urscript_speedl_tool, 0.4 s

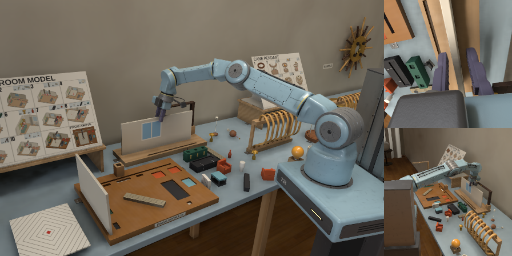R -105 559 1356, -21 97 -15, -58 0 81, 24. Base. Camera 702, 3 40 92, 100 -7 0

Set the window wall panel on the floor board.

speedl(in_tool([0.000, 0.012, 0.004, 0.00, 0.00, 0.00]), a=5)
rq_move(169)
set_base([0.000, 0.000, 0.000])
